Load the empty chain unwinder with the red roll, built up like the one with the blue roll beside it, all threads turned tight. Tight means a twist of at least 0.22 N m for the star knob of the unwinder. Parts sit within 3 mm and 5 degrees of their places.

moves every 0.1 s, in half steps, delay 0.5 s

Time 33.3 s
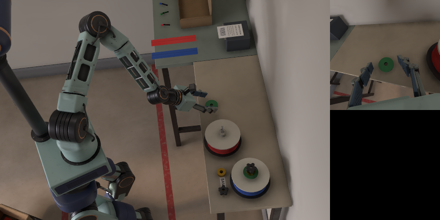C554 R499876525567567532544500410080e405761531

hold
R500500500502500500460
R500500500502500500460
R500500498500500502460
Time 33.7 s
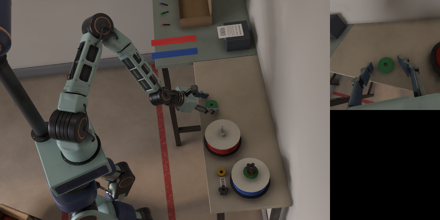C554 R501879525567567532544499410080e407765532

R500500500500500502460
R500500500500500500460
R498502500500500500490
R500502500500500500490
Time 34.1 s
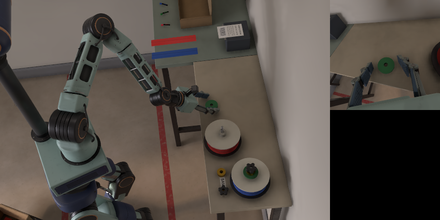C554 R501879525567567533544500410076e407765532

R500502500500500500490
hold
hold
hold
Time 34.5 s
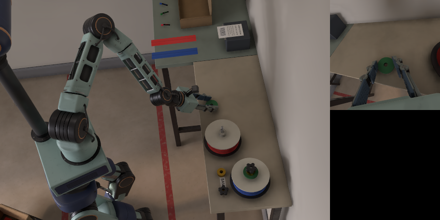C554 R501879525566567533544500410049e407764531

hold
R498490498
R497474493
R500450482500502500500
R505432466500506500500
R509426447500510500500
R512430431500512500500
R515434424500514500500
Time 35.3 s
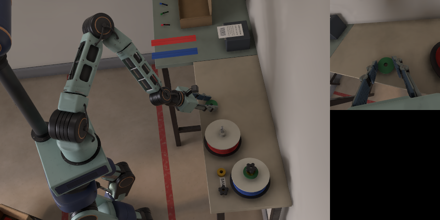C554 R501877524566567532544500410049e407762531

R518438420500514500500
R519442416500516500500
R519448414500516500500
R519454414500514500500
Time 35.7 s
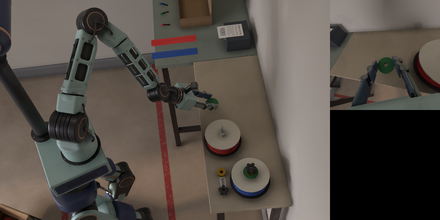C554 R502862514568567528538500407049e406747522

R517464416500512500500
R515478427500510500500
R511494445498506500500
R507506467498504500500
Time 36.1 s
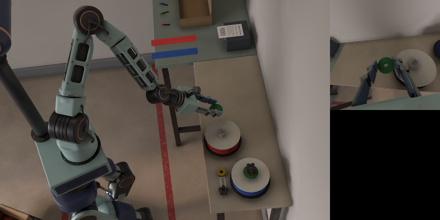C554 R506849495571567520527500404049e407735510

R503514484
R501510496500502498500
hold
R500500500
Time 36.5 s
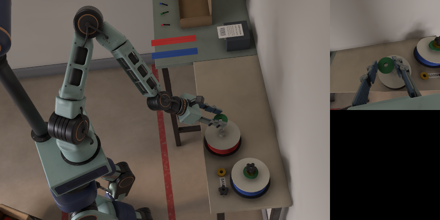C554 R509844480572568515521500402049e412730502

hold
hold
R500504500
R502508500
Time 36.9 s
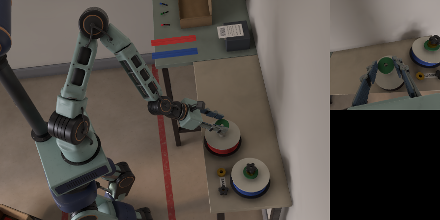C554 R509846478573567515519500402049e414732504

R502510500
R500510500
R500510500
R500510500
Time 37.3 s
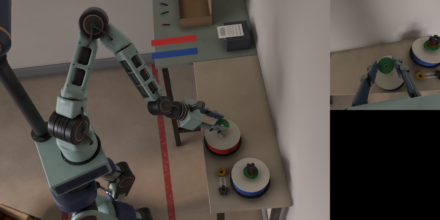C554 R509846478573567514519500402049e414733504

R500510500
R500510500
R500512500
R500512500
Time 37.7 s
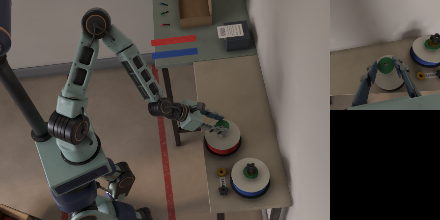C554 R509848478573567515519500402049e416735506

R500510500
R500508500
R500510500
R500512502
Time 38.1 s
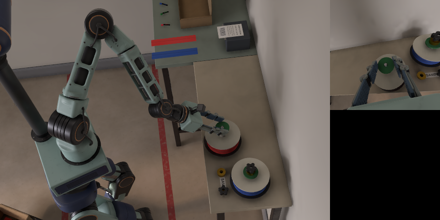C554 R510851478573567515519500402049e417737508

R500510502
R500510500
R500510498
R500510498
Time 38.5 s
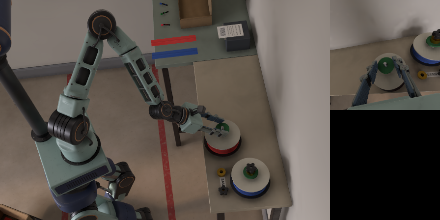C554 R510852478573567514519500402049e418739509

R500510500
R500510500
hold
hold
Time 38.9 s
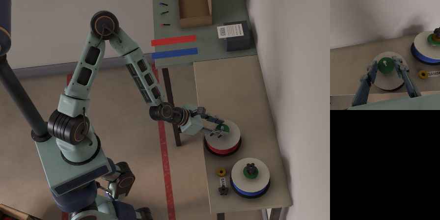C554 R510855478573567515519500402049e420742510

R500500500
hold
hold
hold
